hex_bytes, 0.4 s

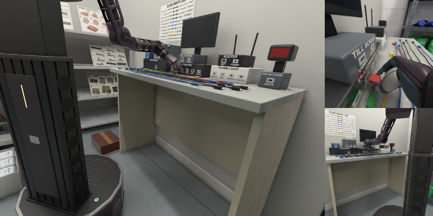R 111 51 999, 55 77 31, 51 -2 -86, 8, tips 11 24 104, 13 52 105, 5 38 53, -8 35 48, -18 34 43. Base. Camera 939, 2 31 95, 100 -6 0

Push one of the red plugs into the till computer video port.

7C18167CB87280A78DFFF800800800800800800800800800800800800800800800800800800
